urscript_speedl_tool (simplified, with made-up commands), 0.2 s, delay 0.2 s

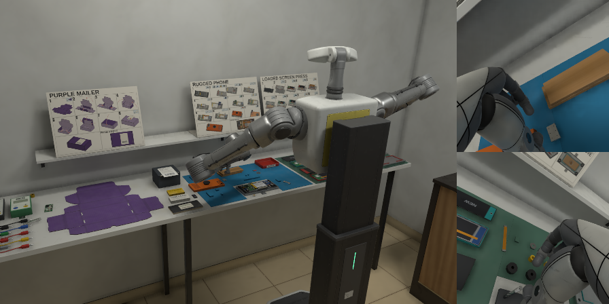R 659 743 2118, 0 100 0, -22 0 98, 17, tips 16 28 122, 18 74 123, 7 47 81, -10 43 72. L -11 844 1923, 0 100 0, 62 0 -79, 15, tips 16 -28 122, 18 -73 124, 7 -47 80, -11 -44 71. Base. Camera 896, 1 35 93, 100 -2 0

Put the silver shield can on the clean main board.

right: speedl(in_tool([0.000, 0.000, 0.000, 0.00, 0.00, 0.00]), a=5)
right: rq_move(214)
right: set_thumb([0.000, 0.000, 0.000])
right: set_index([0.000, 0.000, 0.000])
right: set_middle([0.000, 0.000, 0.000])
right: set_ring([0.000, 0.000, 0.000])
left: speedl(in_tool([0.017, 0.000, 0.074, 0.00, 0.00, 0.00]), a=5)
left: rq_move(217)
left: set_thumb([0.000, 0.000, 0.000])
left: set_index([0.000, 0.000, 0.000])
left: set_middle([0.000, 0.000, 0.000])
left: set_ring([0.000, 0.000, 0.000])
set_base([0.000, 0.000, 0.00])
